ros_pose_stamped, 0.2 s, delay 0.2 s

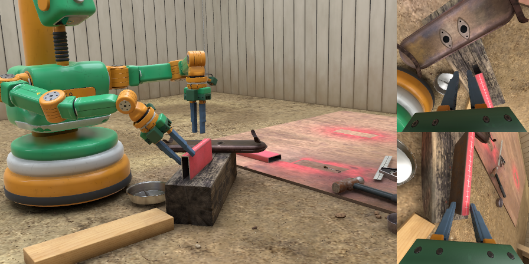R 473 167 187, 22 63 -75, 66 46 59, 35. L 320 331 216, 2 -3 -100, 95 32 1, 19. Camera 1535 -560 537, -79 58 -21, 60 80 -5
right_pose: {position: {x: 0.4727, y: 0.1666, z: 0.1869}, orientation: {x: -0.377, y: -0.855, z: -0.356, w: 0.027}}
right_gripper: {position: 0.0349}
left_pose: {position: {x: 0.3202, y: 0.3305, z: 0.2161}, orientation: {x: 0.585, y: 0.811, z: -0.006, w: 0.015}}
left_gripper: {position: 0.0193}

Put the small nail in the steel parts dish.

right_pose: {position: {x: 0.4732, y: 0.1659, z: 0.1837}, orientation: {x: -0.378, y: -0.855, z: -0.354, w: 0.026}}
right_gripper: {position: 0.0323}
left_pose: {position: {x: 0.3735, y: 0.3668, z: 0.1946}, orientation: {x: 0.695, y: 0.719, z: 0.003, w: -0.005}}
